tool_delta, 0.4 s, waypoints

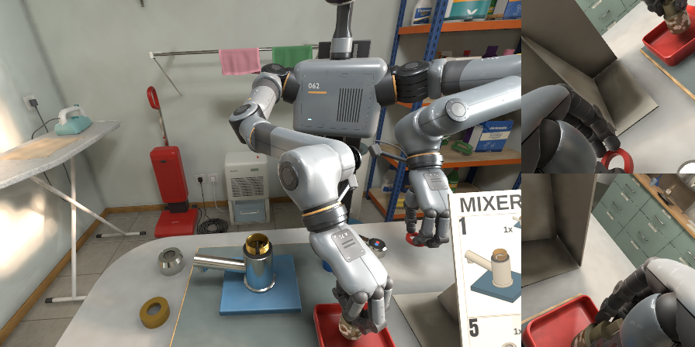R 130 360 238, 2 100 -5, 46 -6 -89, 15, tips 17 29 123, 25 60 125, 6 60 124, -14 43 56. L 312 366 402, 0 100 0, -4 0 100, 19, tips 17 -27 123, 25 -61 123, 6 -65 124, -13 -42 57. Base. Camera 453, -2 46 89, 100 4 0

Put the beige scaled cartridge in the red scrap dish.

R501499522500500500486t504529489i499482493m500487494r500500501 L500500500500500500486t502488496i500505498m500508497r500500500
